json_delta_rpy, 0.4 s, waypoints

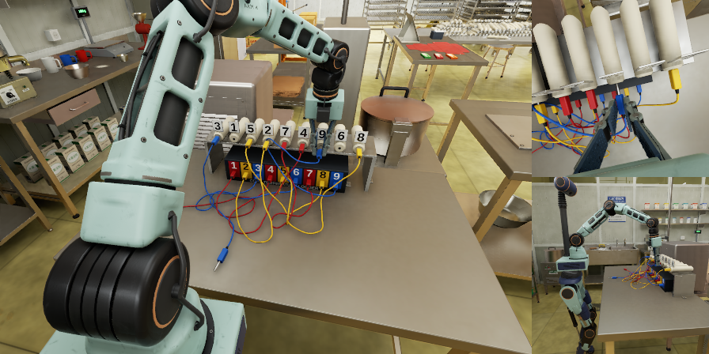R 609 -231 1037, 16 -2 -99, -6 -100 1, 15. Base. Camera -110 -181 1465, 79 13 -60, 14 -99 -3

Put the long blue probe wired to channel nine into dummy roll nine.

{"arm": {"position": {"x": 5.6, "y": 0.2, "z": -0.2}, "rotation": {"roll": 0.0, "pitch": -0.1, "yaw": 0.0}, "grip": 0.00}, "base": {"forward": 0.2, "left": 0.0, "turn_left": 0.0}}
